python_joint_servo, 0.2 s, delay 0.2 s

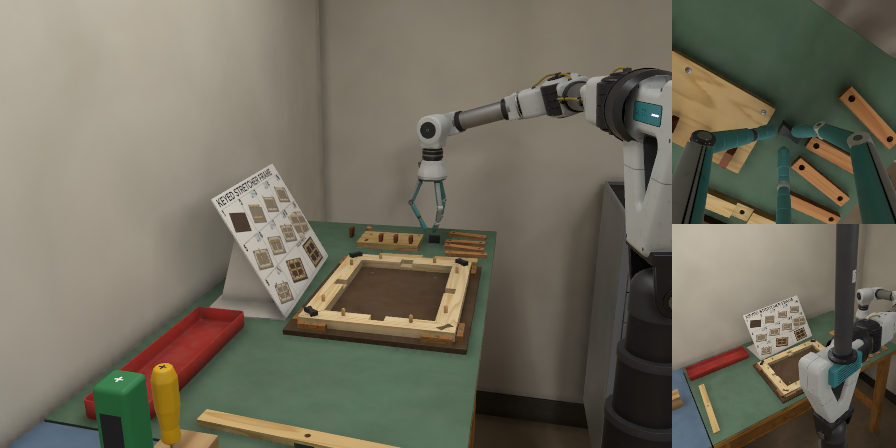R joints 87 91 -104 66 -83 74 -17, 372 -716 48, 0 0 -100, -99 16 0, 22, tips 0 -18 200, 15 9 200, -15 8 199. Torso joints 420. Base. Camera 446 1044 556, 11 -96 -27, -99 -11 -2
arm.servo_j([1.512, 1.584, -1.811, 1.145, -1.446, 1.286, -0.292])
arm.gripper.move(0.022)
arm.move_thumb(0.000, -0.018, 0.200)
arm.move_index(0.015, 0.009, 0.200)
arm.move_middle(-0.015, 0.008, 0.199)
torso.move(0.420)
base.move(0.000, 0.000, 0.000)

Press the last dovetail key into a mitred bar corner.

arm.servo_j([1.463, 1.567, -1.842, 1.130, -1.405, 1.217, -0.303])
arm.gripper.move(0.023)
